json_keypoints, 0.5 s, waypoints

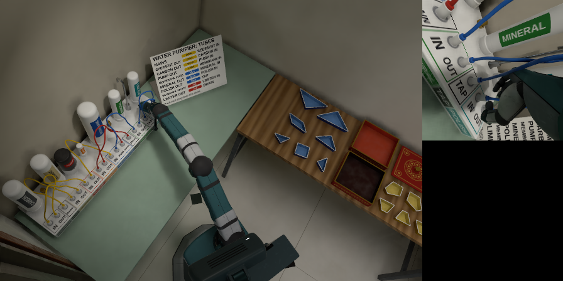R 839 -38 87, 24 -41 -88, 86 50 0, 16, tips 17 25 106, 17 69 107, 6 44 78. Base. Camera -12 351 1580, 32 -33 -89, -56 -82 11
{"arm": {"points": [809.7, 11.5, 192.4, 823.0, -46.8, 86.8, 854.1, -28.7, 86.9], "thumb": [17.2, 25.5, 106.4], "index": [17.1, 68.6, 107.5], "middle": [5.9, 44.4, 78.4]}, "base": [0.0, 0.0, 0.000]}

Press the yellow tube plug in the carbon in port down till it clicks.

{"arm": {"points": [751.6, -10.1, 223.9, 762.5, -68.0, 117.8, 794.2, -51.0, 117.9], "thumb": [17.2, 24.9, 106.9], "index": [17.1, 68.3, 107.4], "middle": [5.9, 43.7, 75.7]}, "base": [-0.2, 0.0, 0.000]}
